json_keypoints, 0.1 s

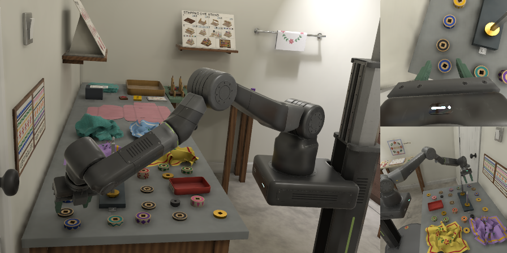R 756 272 64, 25 -49 -84, -89 -46 0, 62. Base. Camera 530 1231 592, -8 -96 -28, -100 6 8
{"arm": {"points": [725.8, 329.9, 164.4, 792.4, 290.6, 63.9, 719.9, 252.7, 64.0]}, "base": [0.0, 0.0, 0.000]}

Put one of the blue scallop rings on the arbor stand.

{"arm": {"points": [725.3, 330.0, 156.4, 791.9, 290.9, 55.9, 719.4, 253.0, 55.9]}}
